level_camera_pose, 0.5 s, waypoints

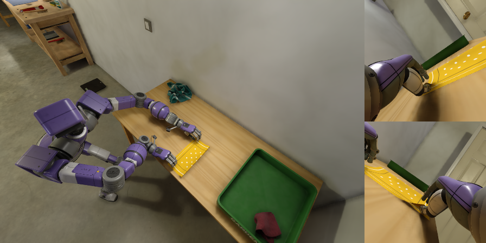R -25 956 424, 58 75 -33, 64 -67 -38, 16, tips 15 33 123, 21 64 125, 4 63 125, -13 64 121. L 126 956 594, 58 75 -34, -64 67 38, 15, tips 15 -33 123, 21 -64 126, 4 -63 125, -13 -63 122. Base. Camera 1778, 3 79 61, 100 -3 0
R494739356558575467564433462016t500500500i500500500m500500500r500500500 L531739398558575466436567538015t500500500i500500500m500500500r500500500 B500500500

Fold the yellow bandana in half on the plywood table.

R492737358556577468566436461022t499493502r500501500 L530737400555577468434564539023t500508502i500501500r500499500
